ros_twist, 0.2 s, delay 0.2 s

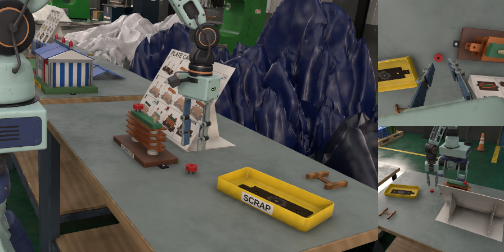R 510 18 93, 1 1 -100, -36 93 0, 43. Base. Camera -69 -895 457, 50 82 -29, 86 -50 9

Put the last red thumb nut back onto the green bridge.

twist: {linear: {x: 0.000, y: -0.001, z: -0.043}, angular: {x: -0.03, y: -0.02, z: 0.32}}
gripper: {position: 0.043}
cmd_vel: {linear: {x: 0.000, y: 0.000}, angular: {z: 0.00}}
